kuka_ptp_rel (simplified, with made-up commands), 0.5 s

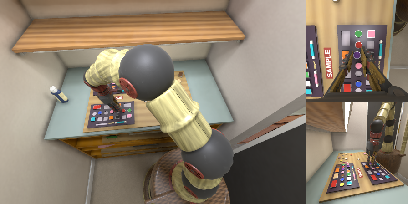R joints -33 14 28 89 -10 54 -43, 511 264 64, -1 -18 -98, -99 14 -1, 24. Torso joints 152. Camera 44 176 780, 52 -15 -84, -28 -96 0

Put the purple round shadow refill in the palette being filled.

PTP_REL {A1 -0.23, A2 0.22, A3 0.00, A4 -0.18, A5 0.97, A6 0.11, A7 1.19}
GRIP(17.7)
